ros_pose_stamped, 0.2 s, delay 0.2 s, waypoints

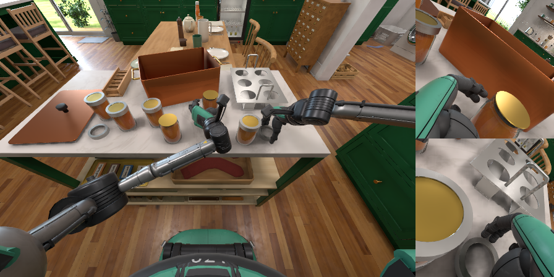R 495 -230 19, -1 0 -100, 100 1 -1, 76, tips 15 1 125, 24 92 125, 6 93 126, -10 40 66, -21 39 59. L 596 -3 58, 88 -32 -34, -34 -94 0, 83, tips 15 2 124, 24 -96 125, 6 -96 125, -10 -40 66, -22 -39 59. Base. Head 0 43. Camera 150 0 417, 61 0 -79, 0 -100 0
right_pose: {position: {x: 0.4946, y: -0.2305, z: 0.0195}, orientation: {x: -0.704, y: -0.710, z: 0.004, w: 0.005}}
right_gripper: {position: 0.0765}
right_thumb: {thumb_x: 0.0153, thumb_y: 0.0010, thumb_z: 0.1246}
right_index: {index_x: 0.0237, index_y: 0.0918, index_z: 0.1254}
right_middle: {middle_x: 0.0061, middle_y: 0.0931, middle_z: 0.1257}
right_ring: {ring_x: -0.0101, ring_y: 0.0404, ring_z: 0.0658}
right_little: {little_x: -0.0214, little_y: 0.0386, little_z: 0.0592}
left_pose: {position: {x: 0.5963, y: -0.0030, z: 0.0578}, orientation: {x: 0.806, y: -0.141, z: 0.566, w: 0.101}}
left_gripper: {position: 0.0830}
left_thumb: {thumb_x: 0.0147, thumb_y: 0.0021, thumb_z: 0.1243}
left_index: {index_x: 0.0239, index_y: -0.0957, index_z: 0.1255}
left_middle: {middle_x: 0.0062, middle_y: -0.0962, middle_z: 0.1248}
left_ring: {ring_x: -0.0100, ring_y: -0.0401, ring_z: 0.0658}
left_little: {little_x: -0.0215, little_y: -0.0389, little_z: 0.0595}
base: {forward: 0.0000, left: 0.0000, turn_left: 0.000}
head: {pan: 0.002, tilt: 0.752}

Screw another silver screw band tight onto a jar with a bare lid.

right_pose: {position: {x: 0.4940, y: -0.2316, z: 0.0151}, orientation: {x: -0.705, y: -0.709, z: 0.004, w: 0.005}}
right_gripper: {position: 0.0639}
right_thumb: {thumb_x: 0.0154, thumb_y: 0.0071, thumb_z: 0.1246}
right_index: {index_x: 0.0236, index_y: 0.0838, index_z: 0.1254}
right_middle: {middle_x: 0.0061, middle_y: 0.0861, middle_z: 0.1256}
right_ring: {ring_x: -0.0102, ring_y: 0.0406, ring_z: 0.0652}
right_little: {little_x: -0.0215, little_y: 0.0386, little_z: 0.0599}
left_pose: {position: {x: 0.6145, y: -0.0094, z: 0.0519}, orientation: {x: 0.806, y: -0.141, z: 0.566, w: 0.102}}
left_gripper: {position: 0.0660}
left_thumb: {thumb_x: 0.0148, thumb_y: -0.0074, thumb_z: 0.1243}
left_index: {index_x: 0.0239, index_y: -0.0870, index_z: 0.1254}
left_middle: {middle_x: 0.0062, middle_y: -0.0867, middle_z: 0.1248}
left_ring: {ring_x: -0.0101, ring_y: -0.0400, ring_z: 0.0654}
left_little: {little_x: -0.0209, little_y: -0.0386, little_z: 0.0596}
base: {forward: -0.0001, left: -0.0005, turn_left: 0.000}
head: {pan: 0.002, tilt: 0.747}
